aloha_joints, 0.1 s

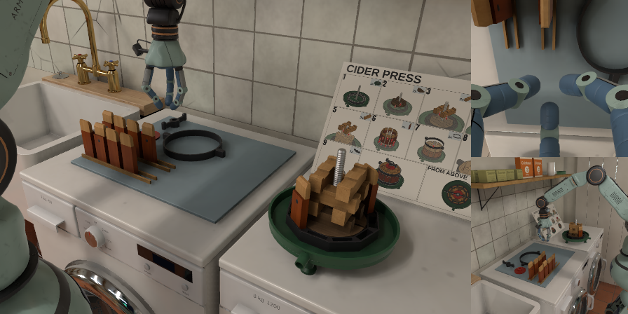R joints -15 31 86 -1 61 45, 518 145 187, -6 -1 -100, 87 -49 -5, 21, tips 0 -18 146, 16 9 146, -16 9 147. Torso joints 313. Base. Camera -161 -502 523, 74 49 -46, 55 -83 1
[-0.269, 0.547, 1.506, -0.013, 1.067, 0.783, 0.15, 0.000, -0.018, 0.146, 0.016, 0.009, 0.146, -0.016, 0.009, 0.147, 0.313, 0.000, 0.000, 0.000]

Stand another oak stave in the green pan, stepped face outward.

[-0.372, 0.599, 1.426, -0.003, 1.099, 0.733, 0.15, 0.000, -0.018, 0.146, 0.016, 0.009, 0.146, -0.016, 0.009, 0.147, 0.313, 0.000, 0.000, 0.000]
